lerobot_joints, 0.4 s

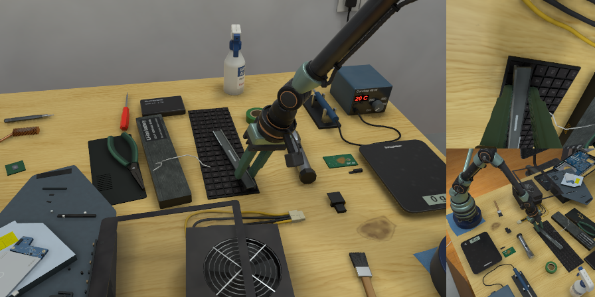R joints -1 35 114 10 38, 465 12 26, 35 1 -94, 56 80 22, 21. Camera 157 569 582, 44 -66 -61, -83 -56 2
{"j1.pos": -1.5, "j2.pos": 35.3, "j3.pos": 114.0, "j4.pos": 10.0, "j5.pos": 38.3, "grip.pos": 26}

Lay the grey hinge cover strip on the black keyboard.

{"j1.pos": -1.5, "j2.pos": 35.3, "j3.pos": 114.0, "j4.pos": 10.0, "j5.pos": 38.3, "grip.pos": 44}
